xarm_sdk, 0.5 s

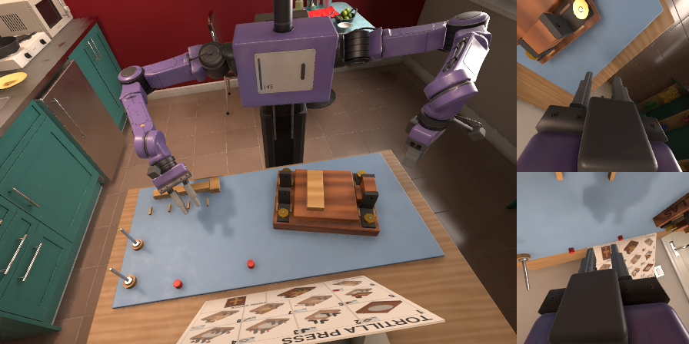R 550 -299 106, 56 46 -69, -49 86 17, 30. L 463 335 169, 0 0 -100, -65 76 0, 38. Base. Camera 950 -42 709, -65 -8 -76, -1 100 -9
right.set_servo_cartesian([550.3, -298.7, 105.5, 165.9, 44.4, -160.4])
right.set_gripper_position(269)
left.set_servo_cartesian([462.9, 334.6, 168.8, 180.0, 0.2, -139.1])
left.set_gripper_position(343)
base.move(0.0, 0.0, 0.0)

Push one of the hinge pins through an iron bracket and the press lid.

right.set_servo_cartesian([574.6, -447.1, 78.2, 167.2, 61.8, -148.7])
left.set_servo_cartesian([463.2, 334.8, 168.6, 180.0, 0.2, -139.1])
